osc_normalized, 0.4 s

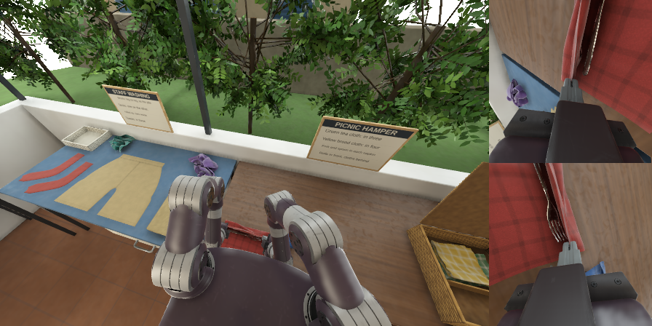R 316 -13 42, 52 34 -78, 85 -12 51, 2. L 324 218 40, 61 5 -79, -79 5 -61, 2. Base. Head 15 48. Camera 18 22 960, 64 17 -74, 26 -97 0

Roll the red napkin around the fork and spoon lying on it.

[-0.063, 0.002, -0.048, 0.013, 0.016, 0.011, 1.00, -0.065, 0.004, -0.054, 0.000, 0.000, 0.000, 1.00, 0.000, 0.000, 0.000, 0.000, 0.000]
